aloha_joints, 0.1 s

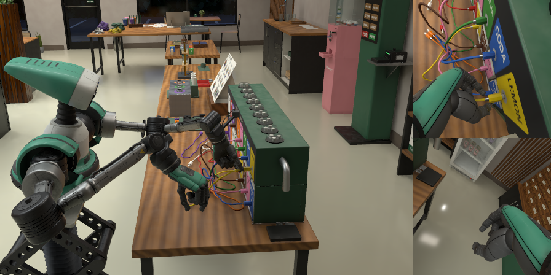R joints 99 83 -70 123 73 -82 48, 475 -328 264, 1 0 -100, 99 -17 1, 14, tips 15 27 124, 15 67 125, 7 43 74, -10 40 66, -21 39 59. L joints 84 14 -61 75 44 -105 161, 647 45 200, 55 -40 -74, 12 -84 54, 10, tips 16 -30 124, 15 -64 125, 6 -45 63, -10 -42 57, -22 -41 51. Torso joints 227. Base. Camera 469 -1383 875, 4 93 -36, 100 -5 -2
[1.470, 0.239, -1.056, 1.317, 0.768, -1.837, 2.814, 0.10, 0.016, -0.030, 0.124, 0.015, -0.064, 0.125, 0.006, -0.045, 0.063, -0.010, -0.042, 0.057, -0.022, -0.041, 0.051, 1.720, 1.452, -1.214, 2.140, 1.272, -1.439, 0.846, 0.14, 0.015, 0.027, 0.124, 0.015, 0.067, 0.125, 0.007, 0.043, 0.074, -0.010, 0.040, 0.066, -0.021, 0.039, 0.059, 0.227, 0.000, 0.000, 0.000]

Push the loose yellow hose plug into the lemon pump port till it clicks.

[1.472, 0.238, -1.055, 1.316, 0.770, -1.840, 2.813, 0.08, 0.015, -0.032, 0.125, 0.015, -0.062, 0.126, 0.006, -0.044, 0.074, -0.010, -0.040, 0.066, -0.021, -0.039, 0.060, 1.720, 1.453, -1.214, 2.141, 1.272, -1.439, 0.847, 0.14, 0.015, 0.026, 0.124, 0.015, 0.067, 0.125, 0.006, 0.043, 0.073, -0.010, 0.040, 0.066, -0.021, 0.039, 0.060, 0.227, 0.000, 0.000, 0.000]
